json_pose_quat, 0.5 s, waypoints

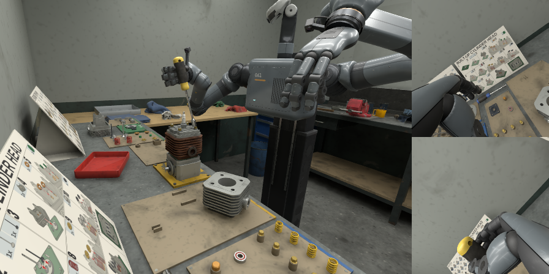R 559 -52 367, 28 96 10, 94 -25 -21, 25, tips 17 24 124, 25 65 125, 6 66 124, -14 63 120. L 540 371 326, 0 0 -100, -100 0 0, 96, tips 17 13 122, 29 -106 123, 6 -107 125, -18 -107 121. Base. Camera 976 585 379, -62 -73 -29, -77 64 4
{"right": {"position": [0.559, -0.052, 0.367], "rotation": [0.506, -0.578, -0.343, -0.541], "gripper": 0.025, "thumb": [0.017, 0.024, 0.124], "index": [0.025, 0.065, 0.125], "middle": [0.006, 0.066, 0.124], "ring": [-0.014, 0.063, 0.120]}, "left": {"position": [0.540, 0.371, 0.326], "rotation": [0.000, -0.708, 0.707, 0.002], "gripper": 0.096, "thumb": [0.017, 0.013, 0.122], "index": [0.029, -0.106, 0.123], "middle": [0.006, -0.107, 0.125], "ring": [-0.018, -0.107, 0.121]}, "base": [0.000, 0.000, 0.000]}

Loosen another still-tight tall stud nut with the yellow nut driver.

{"right": {"position": [0.554, -0.049, 0.365], "rotation": [0.419, -0.643, -0.261, -0.585], "gripper": 0.010, "thumb": [0.024, 0.071, 0.101], "index": [0.023, 0.037, 0.113], "middle": [0.006, 0.053, 0.120], "ring": [-0.014, 0.057, 0.118]}}
